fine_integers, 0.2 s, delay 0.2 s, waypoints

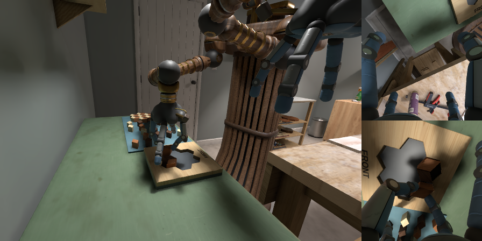R 695 127 81, 0 0 -100, 71 -71 0, 26, tips 0 -23 179, 137 0 165, 0 23 179, -137 0 165. L 633 529 334, 0 0 -100, 0 -100 0, 195, tips 0 110 179, 110 0 179, 0 -110 179, -110 0 179. Base. Camera 1018 635 377, -58 -76 -30, -80 59 4
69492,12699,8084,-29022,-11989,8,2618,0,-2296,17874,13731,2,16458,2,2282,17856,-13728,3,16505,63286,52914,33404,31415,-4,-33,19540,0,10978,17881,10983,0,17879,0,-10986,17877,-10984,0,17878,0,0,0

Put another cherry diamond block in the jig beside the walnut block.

69546,12726,5821,-29031,-11991,10,1120,0,-2080,17892,13699,2,16482,2,2020,17805,-14102,2,16182,63302,52894,33403,31426,-5,-19,19540,0,10979,17881,10986,0,17877,0,-10986,17877,-10986,0,17877,47,19,1
